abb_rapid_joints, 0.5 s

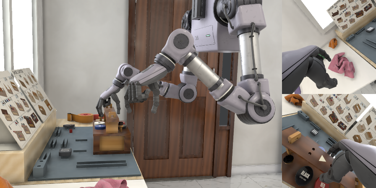R joints 0 2 115 2 -85 -1, 439 -278 175, -13 -1 -99, 99 2 -13, 64, tips 15 6 124, 24 85 125, 5 85 125, -12 41 60, -28 39 54. L joints -8 15 142 11 -96 12, 380 300 294, 0 0 -100, -100 0 0, 38, tips 15 -10 124, 24 -82 125, 5 -44 74, -11 -40 66, -27 -38 59. Torso joints 584. Base. Camera 522 1129 438, -16 -98 -12, -99 16 2
T_ROB_R: MoveAbsJ [-0.5,1.7,114.9,1.5,-85.0,-0.6], vmax, fine, tool0;
T_ROB_R: g_MoveTo 64.2;
T_ROB_R: Set_thumb [15.5,5.9,124.5];
T_ROB_R: Set_index [24.0,84.9,125.3];
T_ROB_R: Set_middle [5.0,85.3,125.4];
T_ROB_R: Set_ring [-11.6,41.5,59.9];
T_ROB_R: Set_little [-27.5,39.3,53.6];
T_ROB_L: MoveAbsJ [-8.0,15.3,142.5,10.8,-96.1,12.0], vmax, fine, tool0;
T_ROB_L: g_MoveTo 37.9;
T_ROB_L: Set_thumb [14.8,-10.2,124.0];
T_ROB_L: Set_index [23.7,-82.4,125.5];
T_ROB_L: Set_middle [5.0,-43.7,74.2];
T_ROB_L: Set_ring [-11.3,-39.9,65.9];
T_ROB_L: Set_little [-27.1,-37.7,59.5];
Set_torso [584.2];
Set_base [0.0,0.0,0.0];

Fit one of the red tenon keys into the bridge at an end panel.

T_ROB_R: MoveAbsJ [0.2,9.7,118.9,8.7,-88.6,3.5], vmax, fine, tool0;
T_ROB_R: g_MoveTo 62.3;
T_ROB_R: Set_thumb [15.6,7.2,124.5];
T_ROB_R: Set_index [24.4,85.5,125.3];
T_ROB_R: Set_middle [5.0,86.1,125.4];
T_ROB_R: Set_ring [-11.6,40.5,64.7];
T_ROB_R: Set_little [-27.4,38.1,58.9];
T_ROB_L: MoveAbsJ [-8.0,15.1,142.5,10.7,-96.2,11.9], vmax, fine, tool0;
T_ROB_L: g_MoveTo 38.1;
T_ROB_L: Set_thumb [14.2,-9.9,124.0];
T_ROB_L: Set_index [24.1,-82.0,125.3];
T_ROB_L: Set_middle [5.0,-43.7,74.3];
T_ROB_L: Set_ring [-11.5,-40.3,65.1];
T_ROB_L: Set_little [-27.1,-37.9,59.3];
